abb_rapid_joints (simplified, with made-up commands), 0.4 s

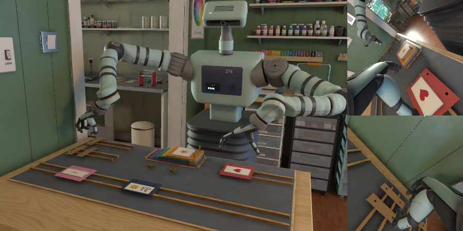R joints 101 77 -116 98 -139 97 -73, 496 -457 875, 0 -4 -100, 1 -100 4, 25, tips 13 13 91, 13 65 91, 5 37 62. L joints 50 68 -47 118 112 -66 -23, 420 158 875, 9 -3 -100, -1 100 -3, 81, tips 13 25 94, 18 -104 95, 3 -105 96. Torso joints 213. Base. Camera 1478 342 1267, -89 -37 -24, -39 92 2
T_ROB_R: MoveAbsJ [100.6,76.6,-116.2,97.8,-138.8,96.7,-73.3], v10, fine, tool0;
T_ROB_R: g_MoveTo 24.7;
T_ROB_R: Set_thumb [13.5,13.5,90.7];
T_ROB_R: Set_index [13.3,64.7,91.2];
T_ROB_R: Set_middle [5.4,36.8,62.2];
T_ROB_L: MoveAbsJ [49.9,68.0,-46.6,118.2,112.1,-65.6,-22.6], v10, fine, tool0;
T_ROB_L: g_MoveTo 80.6;
T_ROB_L: Set_thumb [12.5,25.4,94.5];
T_ROB_L: Set_index [17.7,-103.8,94.5];
T_ROB_L: Set_middle [3.5,-104.6,96.1];
Set_torso [213.3];
Set_base [0.0,0.0,0.0];

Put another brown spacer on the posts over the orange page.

T_ROB_R: MoveAbsJ [99.5,75.9,-116.0,97.1,-138.9,96.0,-72.6], v30, fine, tool0;
T_ROB_R: g_MoveTo 23.5;
T_ROB_R: Set_thumb [13.5,14.4,90.7];
T_ROB_R: Set_index [13.3,62.7,91.2];
T_ROB_R: Set_middle [5.4,36.9,61.6];
T_ROB_L: MoveAbsJ [49.3,67.4,-46.9,117.6,111.4,-65.3,-23.3], v30, fine, tool0;
T_ROB_L: Set_thumb [12.3,25.4,94.5];
T_ROB_L: Set_index [17.6,-104.4,94.8];
T_ROB_L: Set_middle [3.5,-104.1,96.9];
